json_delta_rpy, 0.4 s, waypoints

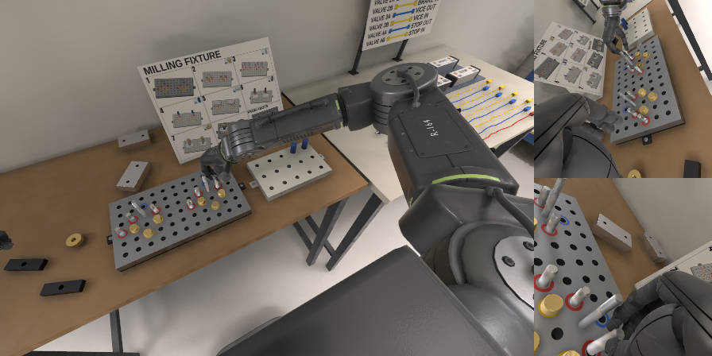R 536 -82 78, 4 3 -100, 81 58 5, 3, tips 13 31 104, 20 48 105, 5 46 105, -9 35 47, -18 35 43. L 429 337 210, 0 0 -100, -42 91 0, 81, tips 13 10 103, 18 -89 104, 3 -90 105, -11 -90 102, -24 -88 86. Base. Camera 120 -33 580, 55 -28 -79, -45 -89 0

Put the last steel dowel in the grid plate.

{"right": {"position": {"x": 0.0, "y": -1.9, "z": -0.7}, "grip": 0.00, "thumb": {"thumb_x": 0.8, "thumb_y": 11.5, "thumb_z": -4.1}, "index": {"index_x": -1.5, "index_y": -6.5, "index_z": -2.3}, "middle": {"middle_x": -0.3, "middle_y": -6.3, "middle_z": -3.2}, "ring": {"ring_x": -0.2, "ring_y": 0.2, "ring_z": -0.2}, "little": {"little_x": 0.6, "little_y": -0.8, "little_z": 0.8}}, "left": {"position": {"x": 0.2, "y": 0.1, "z": -0.2}}, "base": {"forward": 0.0, "left": -0.2, "turn_left": 0.0}}
